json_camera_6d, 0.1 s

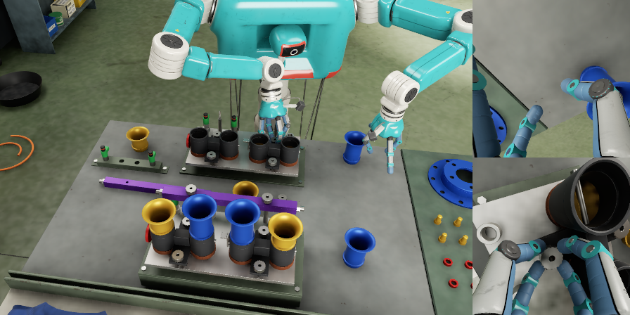R 118 -57 1262, 12 91 40, -94 23 -26, 23, tips 0 -18 124, 18 0 124, 0 19 124, -20 0 124. L 413 -22 1194, 0 72 70, -100 2 -3, 34, tips 0 24 123, 96 0 109, 0 -23 123, -96 0 109. Base. Camera 916, 0 -72 -69
{"right": {"position": [0.118, -0.057, 1.262], "rotation": [0.326, 0.342, -0.881, -0.938, 0.234, -0.257], "gripper": 0.023, "thumb": [0.000, -0.018, 0.124], "index": [0.018, 0.000, 0.124], "middle": [0.000, 0.019, 0.124], "ring": [-0.020, 0.000, 0.124]}, "left": {"position": [0.413, -0.022, 1.194], "rotation": [0.032, 0.698, -0.716, -0.999, 0.020, -0.026], "gripper": 0.034, "thumb": [0.000, 0.024, 0.123], "index": [0.096, 0.000, 0.109], "middle": [0.000, -0.023, 0.123], "ring": [-0.096, 0.000, 0.109]}, "base": [0.000, 0.000, 0.000]}

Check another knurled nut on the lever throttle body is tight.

{"right": {"position": [0.118, -0.056, 1.262], "rotation": [0.314, 0.346, -0.884, -0.943, 0.225, -0.247], "gripper": 0.005, "thumb": [0.000, 0.003, 0.110], "index": [-0.011, 0.000, 0.104], "middle": [0.000, -0.010, 0.104], "ring": [0.011, 0.000, 0.103]}, "left": {"position": [0.412, -0.022, 1.194], "rotation": [0.032, 0.698, -0.716, -0.999, 0.020, -0.026], "gripper": 0.034, "thumb": [0.000, 0.024, 0.123], "index": [0.096, 0.000, 0.109], "middle": [0.000, -0.023, 0.123], "ring": [-0.095, 0.000, 0.109]}, "base": [0.000, 0.000, 0.000]}
